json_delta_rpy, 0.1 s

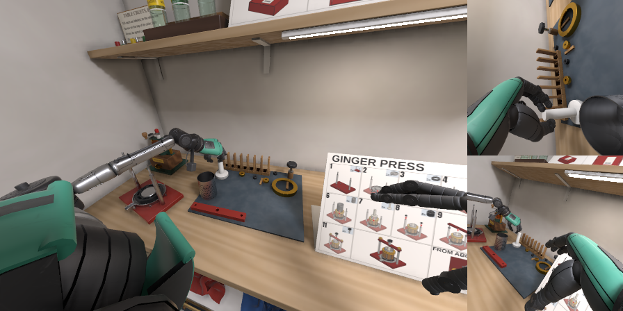R 374 1 272, -4 64 -77, 49 68 54, 96, tips 15 -12 123, 21 106 124, 4 106 125, -13 107 122, -28 104 102. L 447 568 149, 31 48 -82, -86 51 -3, 19, tips 15 -30 124, 23 -63 125, 6 -64 125, -10 -40 66, -21 -39 59. Base. Head 46 26. Camera 106 66 504, 58 64 -49, 71 -70 -7

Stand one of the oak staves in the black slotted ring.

{"left": {"position": {"x": 19.4, "y": -12.0, "z": -0.7}, "rotation": {"roll": 2.4, "pitch": -1.5, "yaw": -3.0}, "grip": 0.09}}
